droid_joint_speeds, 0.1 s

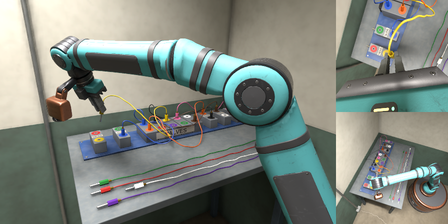R joints -31 22 67 -26 91 -89, 809 340 200, 21 -38 -90, -87 -50 0, 14. Base. Camera 8 513 452, 82 -47 -32, -50 -87 0

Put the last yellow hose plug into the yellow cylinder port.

[-0.11, 0.08, -0.03, -0.53, -0.13, -0.09, 1.00, 0.000, 0.000, 0.00]
